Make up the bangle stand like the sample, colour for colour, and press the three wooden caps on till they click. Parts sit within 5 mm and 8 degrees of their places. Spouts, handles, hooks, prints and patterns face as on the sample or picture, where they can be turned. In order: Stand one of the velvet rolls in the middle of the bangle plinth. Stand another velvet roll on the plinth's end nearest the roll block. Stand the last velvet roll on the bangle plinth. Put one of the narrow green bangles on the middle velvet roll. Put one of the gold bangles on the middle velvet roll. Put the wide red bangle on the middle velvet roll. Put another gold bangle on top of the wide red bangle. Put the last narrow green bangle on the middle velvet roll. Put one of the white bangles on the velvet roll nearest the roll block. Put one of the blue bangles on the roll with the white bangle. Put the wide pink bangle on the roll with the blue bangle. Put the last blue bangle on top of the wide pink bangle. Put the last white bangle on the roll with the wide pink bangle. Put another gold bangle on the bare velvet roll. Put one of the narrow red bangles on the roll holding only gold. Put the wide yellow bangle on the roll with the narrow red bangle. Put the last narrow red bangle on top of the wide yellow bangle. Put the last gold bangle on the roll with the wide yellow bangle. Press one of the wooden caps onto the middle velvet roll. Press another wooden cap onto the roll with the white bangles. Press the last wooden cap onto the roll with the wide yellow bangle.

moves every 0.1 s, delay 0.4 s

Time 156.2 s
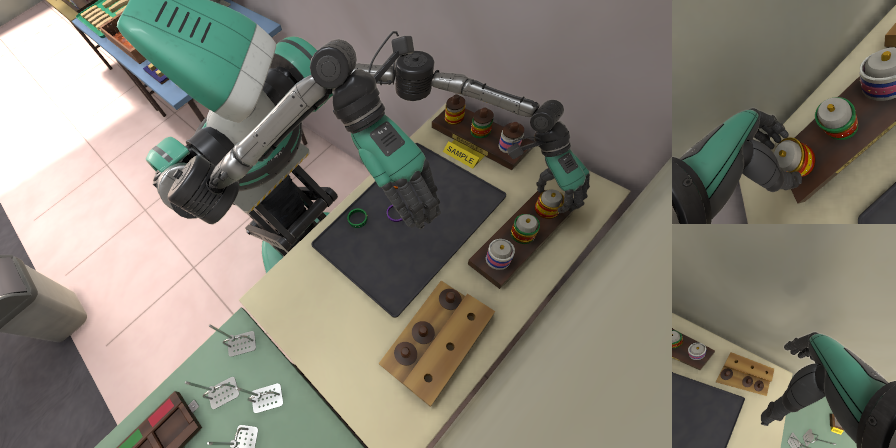C558 R503630339500600500562500421096t515488623i521606624m504606625r487607622l472604602e415626349 L594724385501600500451500587059t515494624i521421626m504420625r488427622l472424610e516673457

L459469491501506500500l500497499
L454473489501507500500
L453476488500507501500
L455479488500506501500
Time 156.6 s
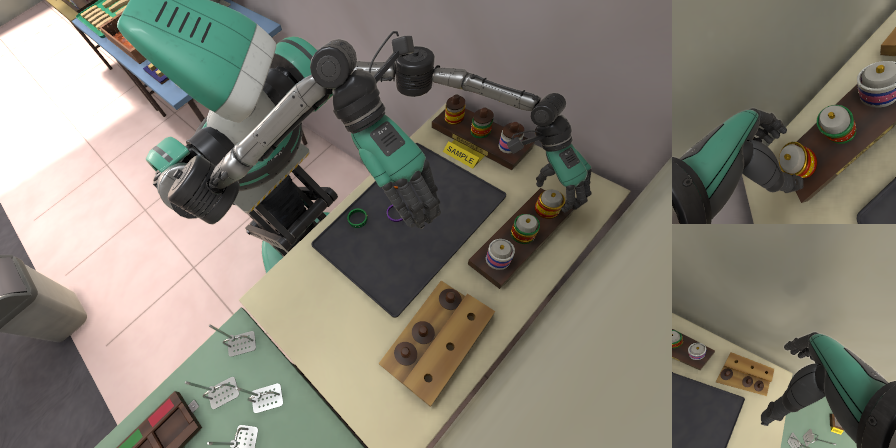C558 R503630339500600500562500421096t515488623i521606624m504606625r487607622l472604602e415626349 L590715384501600500453501588072t515498624i521411626m504411625r488412622l473411609e517669464

L461482490500505501500
L469485492500504501500
L478491495500503501500
L487495497
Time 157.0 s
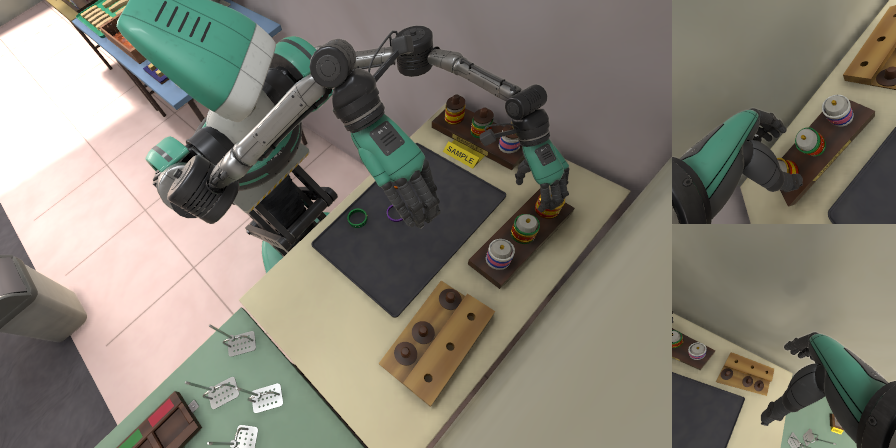C558 R503630339500600500562500421096t515488623i521606624m504606625r487607622l472604602e415626349 L571704379502600501462500592071t515496624i521410626m504410626r488410622l473409609e517665473

L494498498
hold
hold
hold
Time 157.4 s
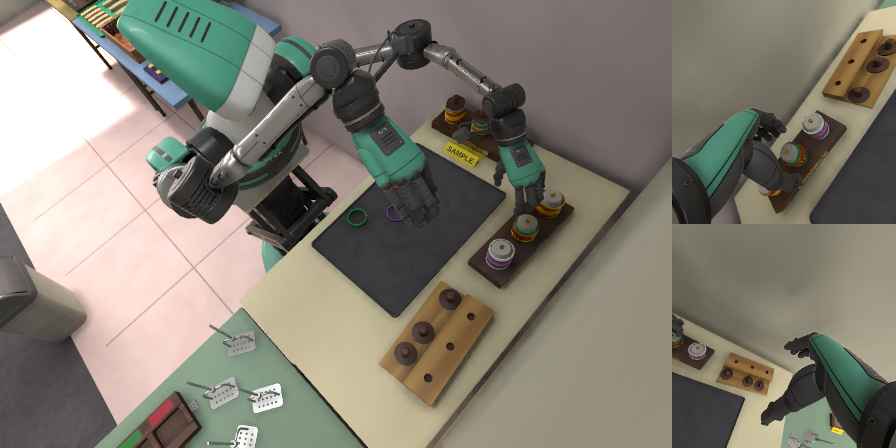C558 R503630339500600500562500421096t515488623i521606624m504606625r487607622l472604602e415626349 L559699375502600500466500594070t515496624i521410626m504410626r488410622l473409609e517663475

B500500496
B500500485
B500500468
B499500452
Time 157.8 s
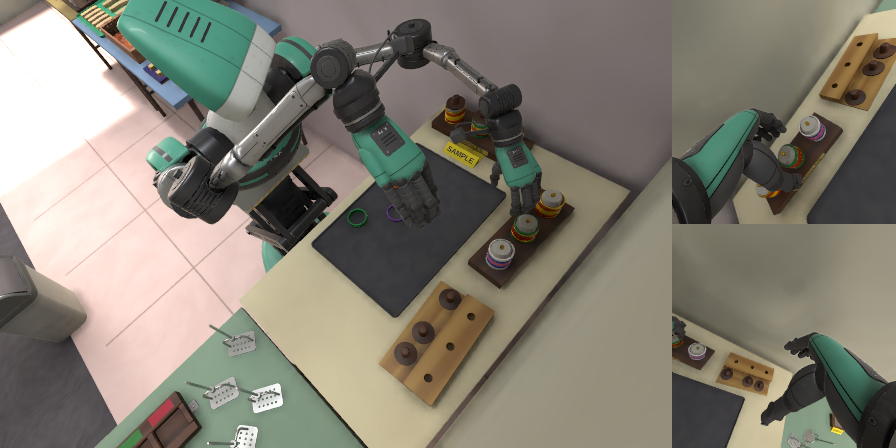C558 R503630339500600500562500421096t515488623i521606624m504606625r487607622l472604602e415626349 L559699375501600500467500594070t515496624i521410626m504410626r488410622l473409609e517663475

L499499499 B499499440
B499499432
B499499429
B499500430
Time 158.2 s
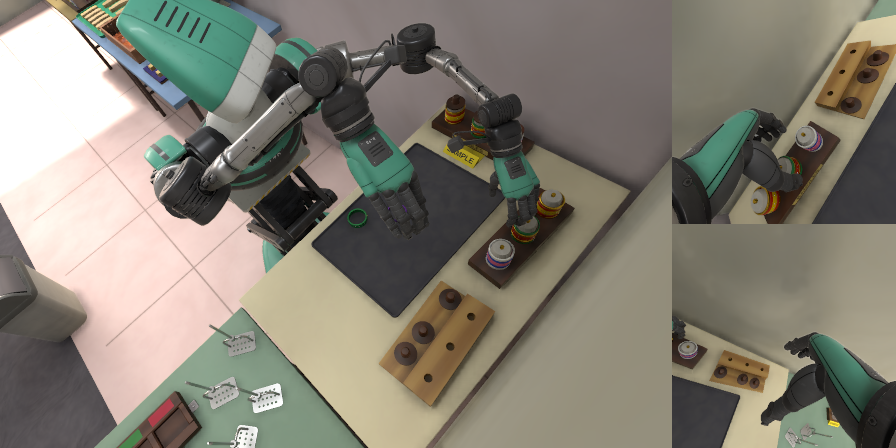C558 R494630331500600500555500416096t515488623i521606624m504606625r487607622l472604602e408626347 L553699362501600500474500597070t515496624i521410626m504410626r488410622l473409609e520663465

B499500436
B499500445
B500500459
B500500475
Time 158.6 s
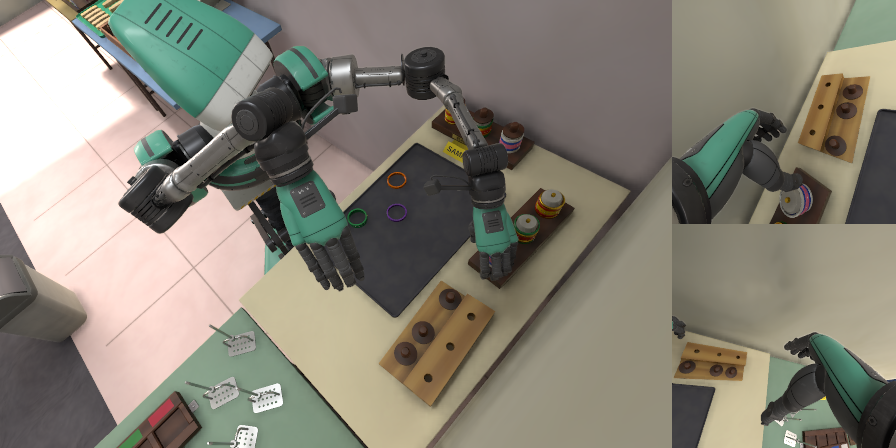C558 R469630313500600500537500407096t515488623i521606624m504606625r487607622l472604602e388626347 L533699332501600500494500600070t515496624i521410626m504410626r488410622l473409609e521663439

hold
hold
hold
hold
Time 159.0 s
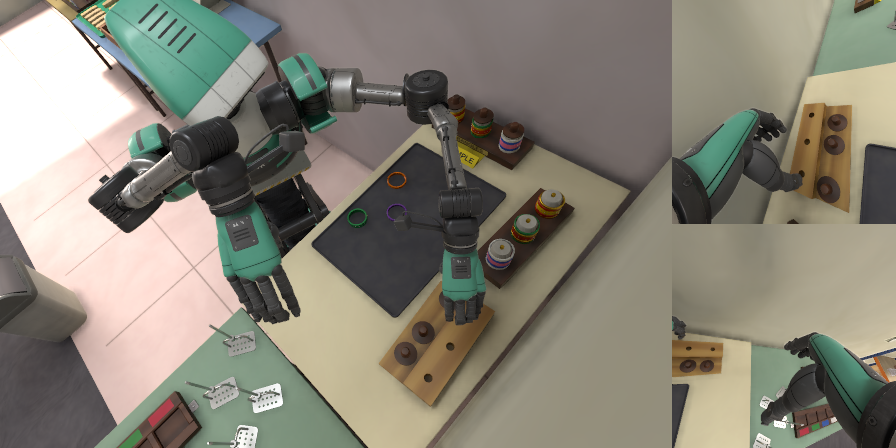C558 R452630305500600500525500403096t515488623i521606624m504606625r487607622l472604602e376626349 L518699316502600500507500600070t515496624i521410626m504410626r488410622l473409609e520663424

hold
L494498496500503500500t500499500i500501500m500502500r500501500l500502501
L488498493500507500500t500493500i500506500m500507500r500507500l500507501
L479507487500512500500t500488500i500511500m500512500r500511500l500512501
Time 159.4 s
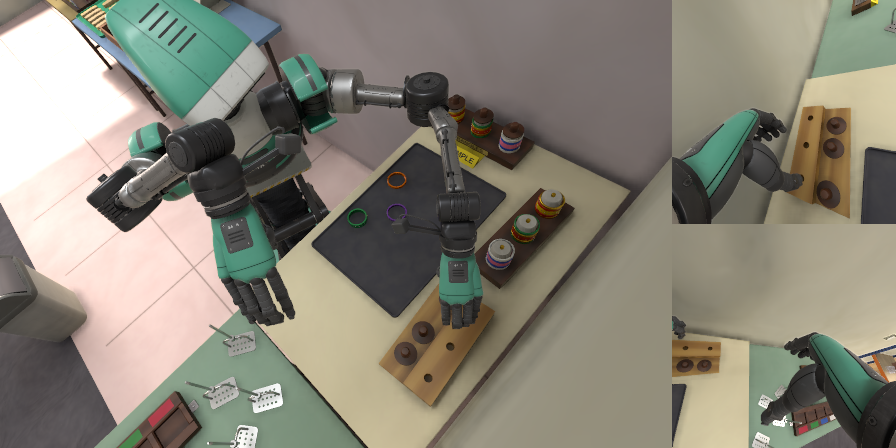C558 R453630305500600500525500403096t515488623i521606624m504606625r487607622l472604602e376626349 L518699316501600500507500600070t515496624i521410626m504410626r488410622l473409609e520663424

L472518483500515500500t500489500i500511500m500512500r500511500l500511500
L469526481500517500500t500501500i500502500m500501500r500505500l500503499
L470529481500517500500t500499500i500500499m500501500r500505500l500503499
L472531483499517500500i500503500m500503500r500502500l500501500
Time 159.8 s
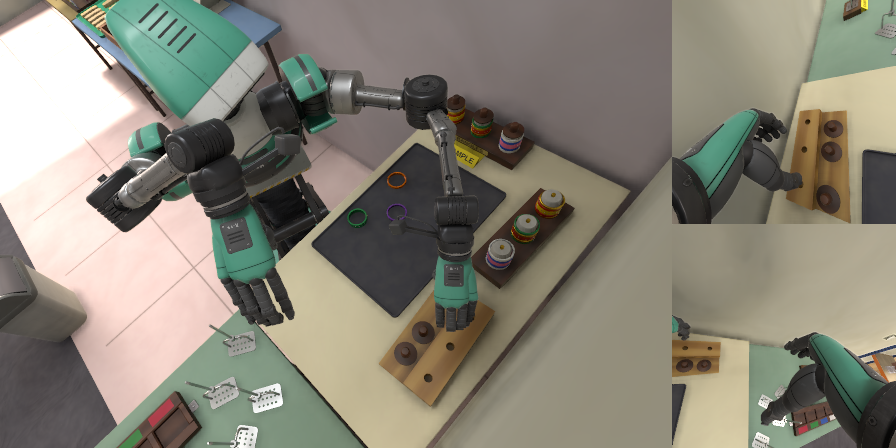C558 R452630305500600500525500403096t515488623i521606624m504606625r487607622l472604602e376626349 L514699313501600500517500599059t515490625i521416626m504417626r488416622l473416610e518664420

L474533484499517500500t500496500i500505500r500503500l500502500
L478536487499517500500t500495500i500505500e483515479
L482537490500516500500t500497500i500501500
L489533494500513500500t500498500i500501500m500501500
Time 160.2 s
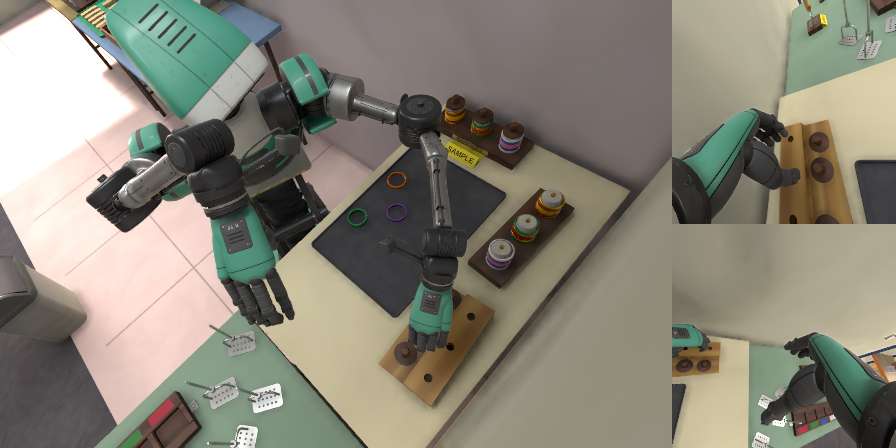C558 R452630305500600500525500403096t515488623i521606624m504606625r487607622l472604602e376626349 L501711305501600500540500591050t515486625i521421625m504422626r488424622l473422609e513670410

L494528497500509500500
L498519499499505500500t500498500i500501500
L500511500
L500505500
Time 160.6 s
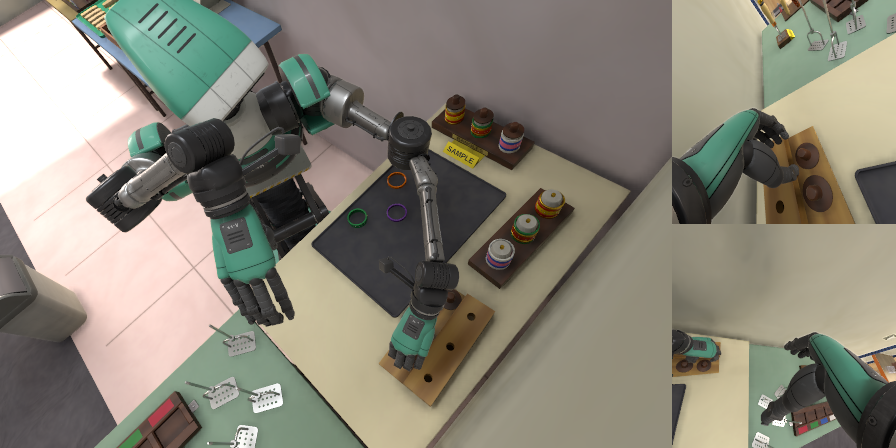C558 R452630305500600500525500403096t515488623i521606624m504606625r487607622l472604602e376626349 L494726300501600500560499580043t515483625i521425625m504425626r488425622l473423609e506677401

hold
hold
hold
L500506500499500501500t500495500i500505500m500506500r500506500l500505500
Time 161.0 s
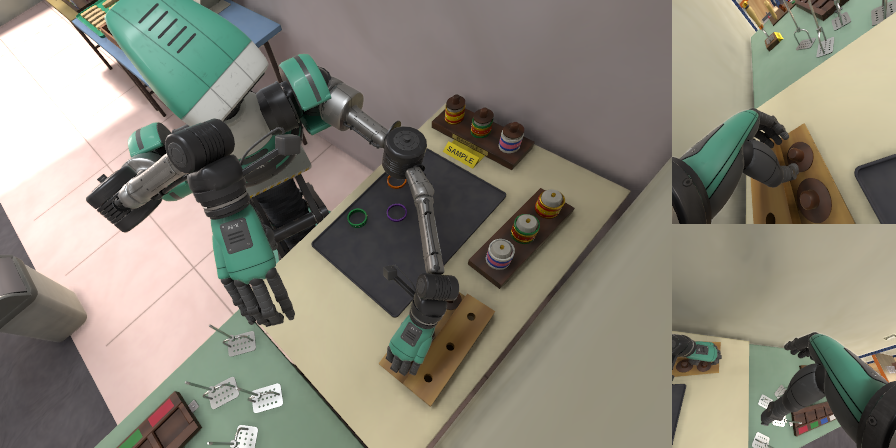C558 R452630305500600500525500403096t515488623i521606624m504606625r487607622l472604602e376626349 L493732299501600499564500577040t515481625i521425625m504426626r488425622l473423609e504680400

L500513500
L500515500499500501500t500495500i500505500m500506500r500506500l500505500
L500510500t500495500i500505500m500506500r500506500l500505500
L500506500t500495500i500505500m500506500r500506500l500505500
Lt500495500i500505500m500506500r500506500l500505500
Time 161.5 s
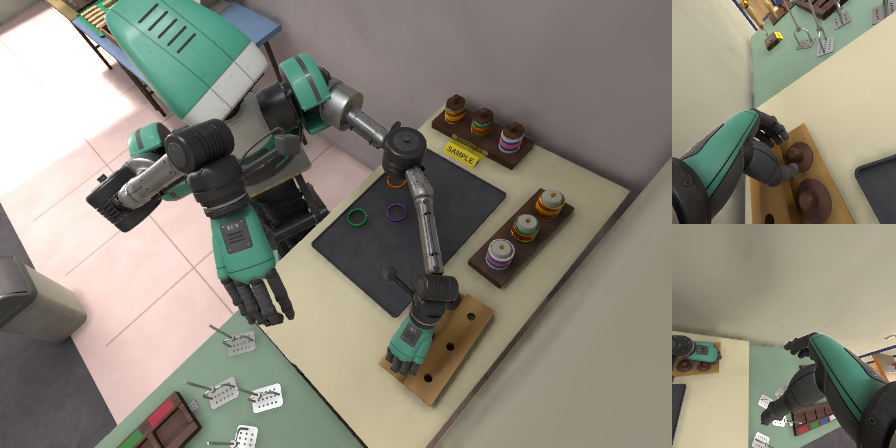C558 R452630305500600500525500403096t515488623i521606624m504606625r487607622l472604602e376626349 L493734299500600498564501577035t515479625i521428625m504429626r488428622l473426609e504681400

Lt500495500i500505500m500506500r500506500l500505500
L500499501t500495500i500505500m500506500r500506500l500505500
Lt500495500i500505500m500506500r500506499l500505500
Lt500497499i500501500m500502499r500505499l500506500
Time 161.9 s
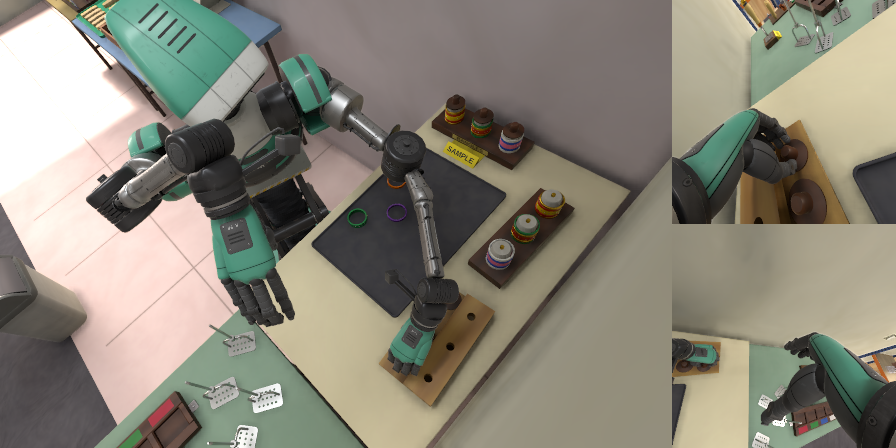C558 R452630305500600500525500403096t515488623i521606624m504606625r487607622l472604602e376626349 L493738299500600498564502577023t515473625i521434625m504436626r488435622l472432609e503683400

Lt500492497i500503498m500502498l500506500
L500499500t501486496i500505498m500503498
L500497500t501484495i500508498m500504498
L500492500m501505498
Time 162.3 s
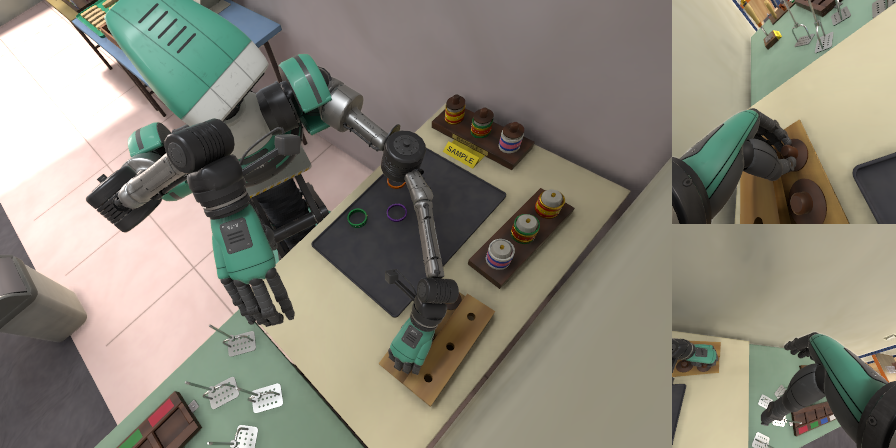C558 R452630305500600500525500403096t515488623i521606624m504606625r487607622l472604602e376626349 L493738299500600498564502577016t515471625i521438626m504441627r488443622l472438609e503683400

L501483502t501488497
L505474505500499500500t501491498i499507498
L515467513500498500500m500505498e518484515
L526465522500497500500t501490497e524483524
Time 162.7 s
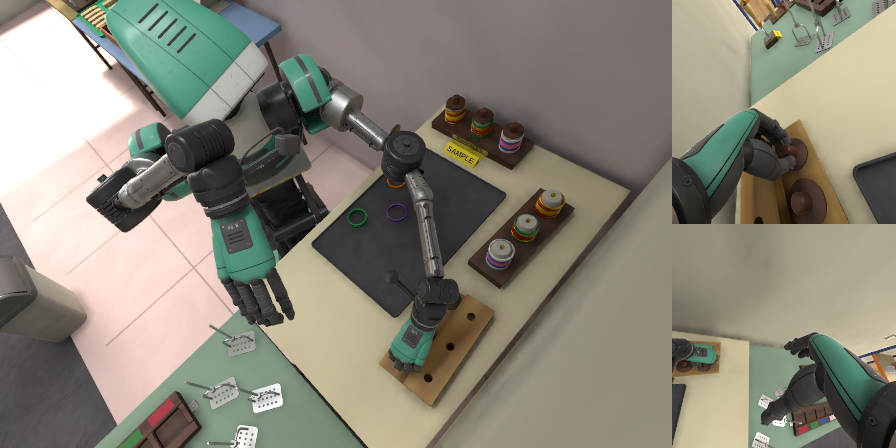C558 R452630305500600500525500403096t515488623i521606624m504606625r487607622l472604602e376626349 L493738299500600498564502577014t515468624i521438626m504440626r488445621l472443609e504683400

L535471530500497501500t501489497e525487530
L539477533500497501500t501487496i500507497
L542483535500497500500t501486496i500508497m500505498
L542487536501497500500
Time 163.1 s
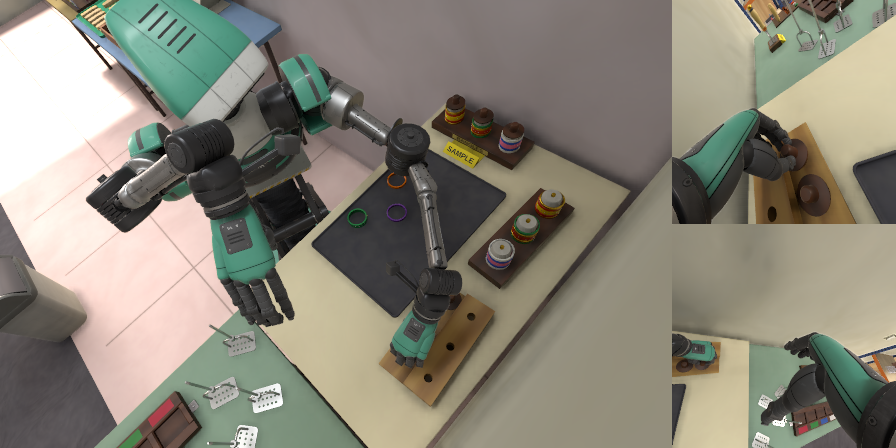C558 R452630305500600500525500403096t515488623i521606624m504606625r487607622l472604602e376627349 L498726303500600497562502578015t515469625i521438626m504440626r488445621l472443609e510677407

L542489536501497500500
L542488536e513493529
L543488536500498500500t501488497i499507498
L543488536500497500500t501490497i499506498
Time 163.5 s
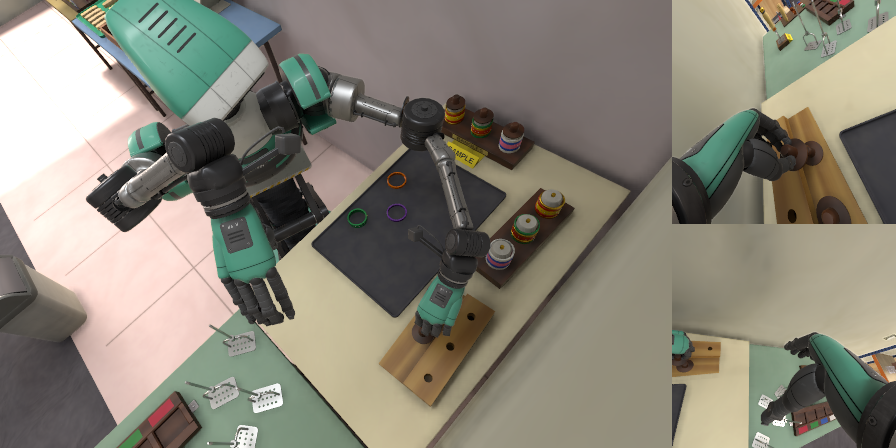C558 R452630305500600500525500403096t515488623i521606624m504606625r487607622l472604602e376626349 L514718317500600497558502581014t515468624i522438625m504440626r488445621l472443609e519674421

L542488536501497501500
L542488536501497501500m501504498
L543488536500497500500
L543488536500497500500
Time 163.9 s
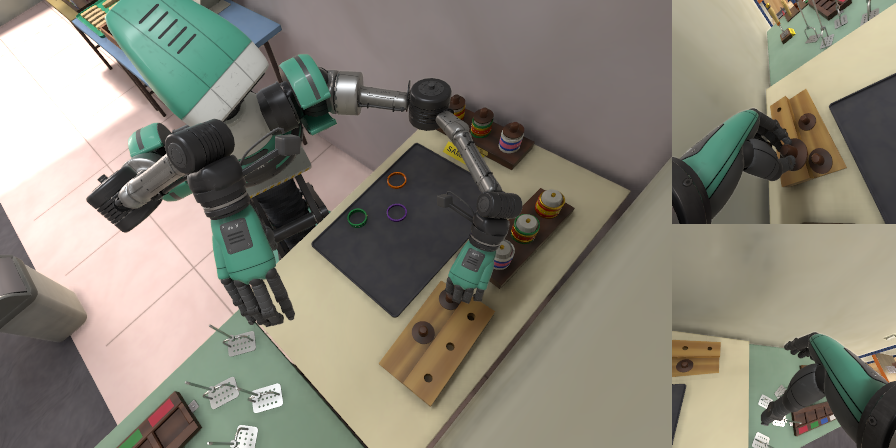C558 R452630305500600500525500403096t515488623i521606624m504606625r487607622l472604602e376626349 L532713333500600497555502583014t515468624i521438625m504440626r488445621l472443609e523672434

L543489536501497500500e501493512
L542490535501497500500e501491507
L542493535500497499500
L540499533500497499500
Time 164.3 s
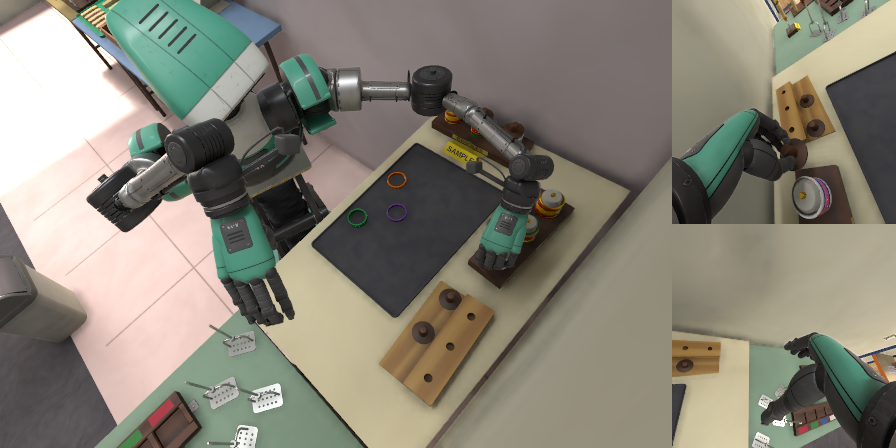C558 R452630305500600500525500403096t515488623i521606624m504606625r487607622l472604602e376626349 L549708348500600497551503586014t515469624i521438625m504440626r488445621l472443609e525671442

L532507526
L521515518501498500500
L511516510
L504512504
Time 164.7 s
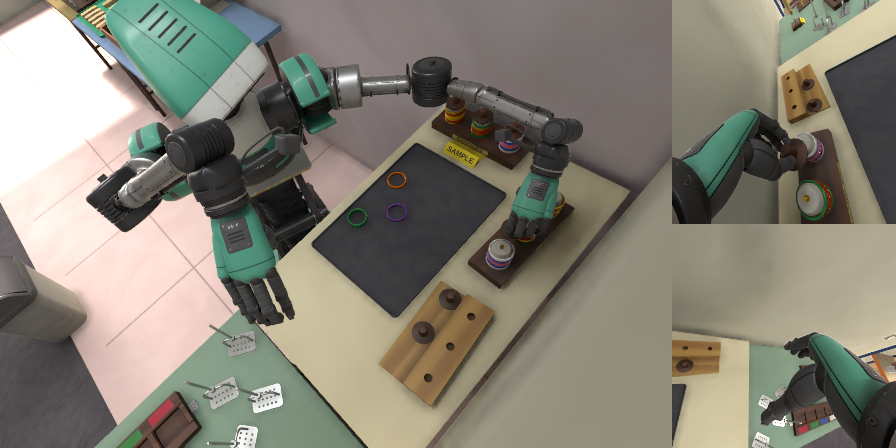C558 R452630305500600500525500403096t515488623i521606624m504606625r487607622l472604602e376626349 L567705364500600497548503588014t515469624i521438625m504440626r488445621l472443609e525669444

L500506500
hold
hold
hold
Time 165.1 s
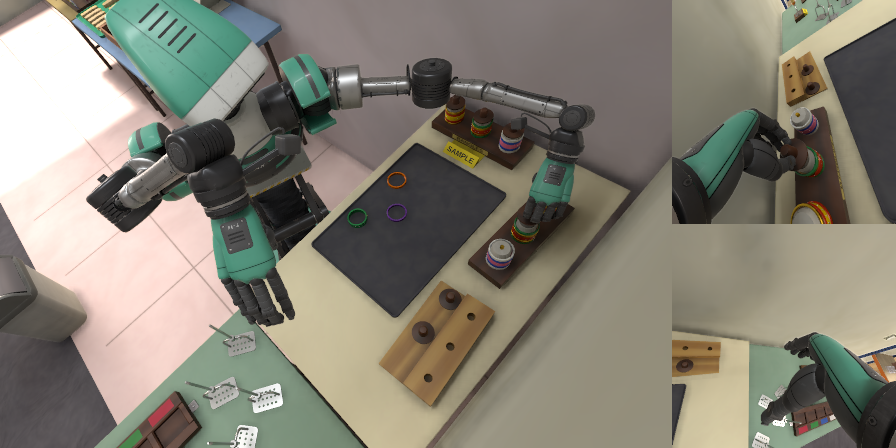C558 R453630305500600500525500403096t515488623i521606624m504606625r487607622l472604602e376626349 L575711371499600498546502589014t515469624i521438625m504440626r488445621l472443609e525670444

L499503500
L500507500
L500509500
L500510499
L500517500501500500500
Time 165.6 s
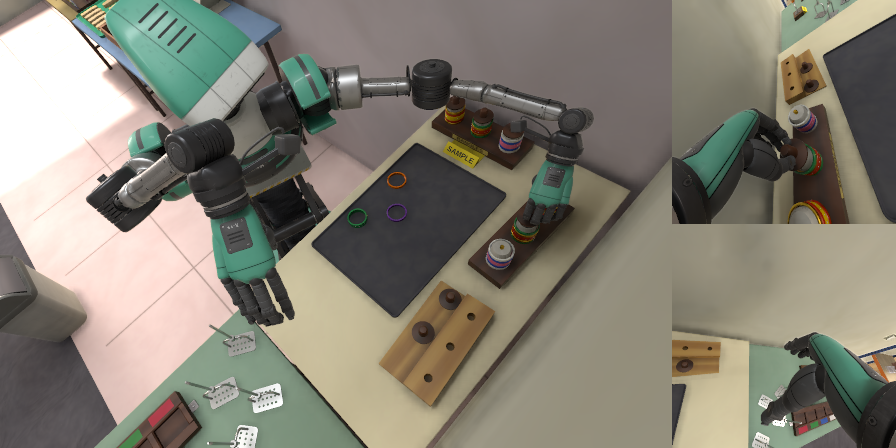C558 R452630305500600500525500403096t515488623i521606624m504606625r487607622l472604602e376626349 L575712371500600498546502589014t515469624i521438625m504440626r488445621l472443609e525671444

L501523500502500500500
L501523500
L501524500t501487496
L502522500t501485496i500506498m500504499
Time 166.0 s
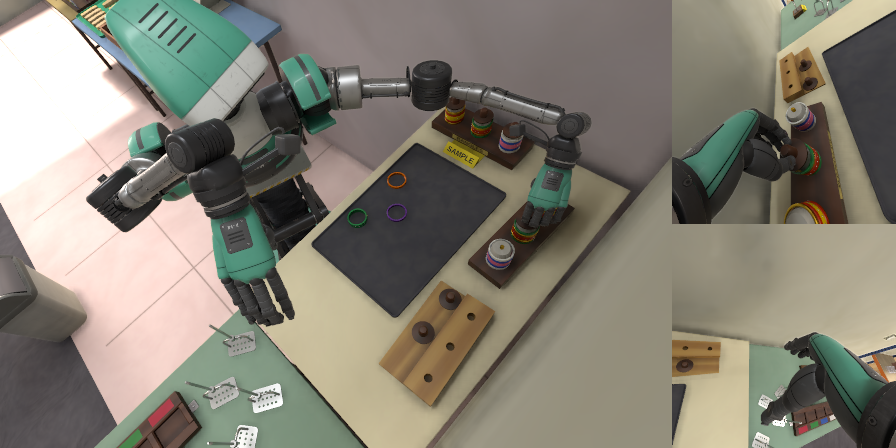C558 R452630305500600500525500403096t515488623i521606624m504606625r487607622l472604602e376626349 L575716370500600498545502589014t515469624i521438625m504440626r488445621l472443609e525672443

L502522500i500507498
hold
R505502497 L504504498500500500500
hold
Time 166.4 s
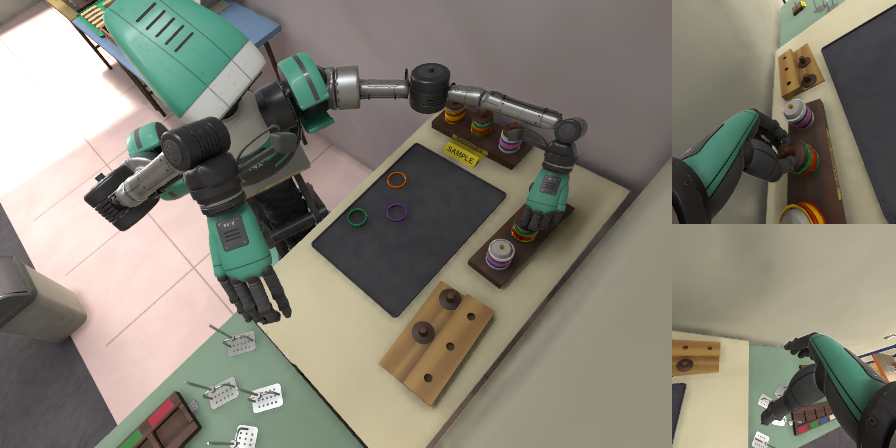C558 R451629306500600500525500403096t515488623i521606624m504606625r487607622l472604602e376626349 L575718370500600498545501589014t515469624i521439625m504441624r488445621l472443609e524673442

hold
L500505500500500501500
hold
hold
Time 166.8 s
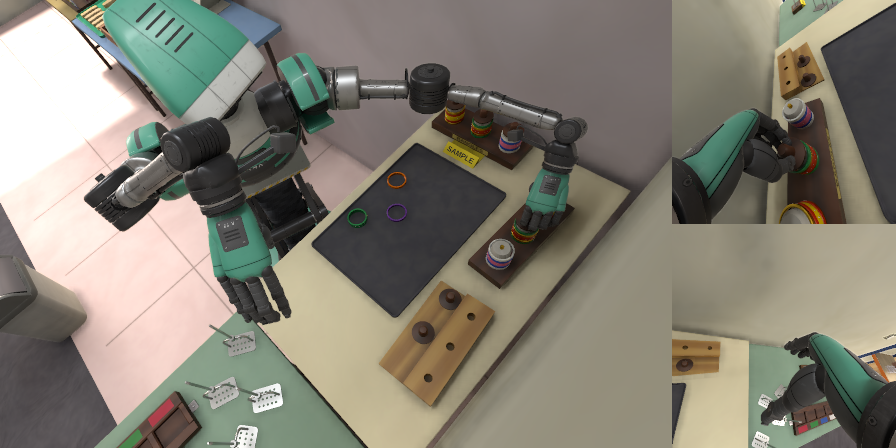C558 R452630305500600500525500403096t515488623i521606624m504606625r487607622l472604602e376627349 L575718370501600499545500589013t516469624i522439625m504441625r488445621l472443609e525673442

L501504499
L501503500
L501502500
L501501501
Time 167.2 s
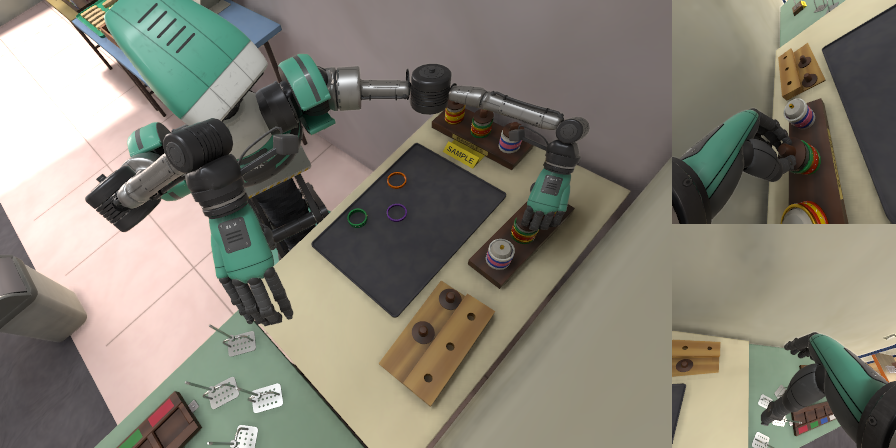C558 R452630306500600500525500403096t515488623i521606624m504606625r487607622l472604602e376626349 L575718370500600498545501589013t516469624i522439625m504441625r488445621l472443609e524673442

hold
L500509500501500500500
L500518500502500500500
L501520500
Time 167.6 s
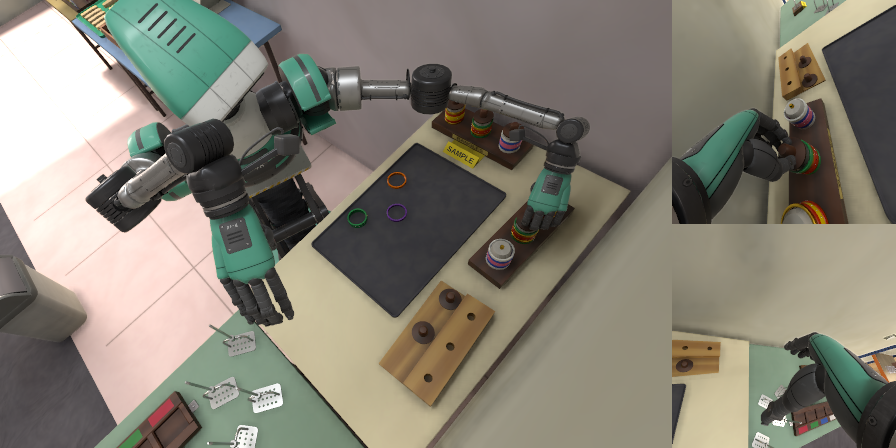C558 R452630305500600500525500403096t515488623i521606624m504606625r487607622l472604602e376626349 L575718370500600498545501589013t516468624i522439625m504441625r488445621l472443609e525673442

hold
L502519499502501501500
hold
hold
